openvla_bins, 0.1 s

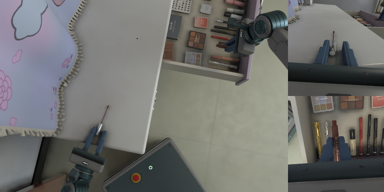R 308 -178 957, -26 13 96, 18 -97 18, 12. L -150 122 888, 36 -91 20, 93 35 -6, 26. Camera 1657, 0 -16 -99

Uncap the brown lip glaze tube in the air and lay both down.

131 129 139 128 128 128 0 128 128 128 128 128 128 59
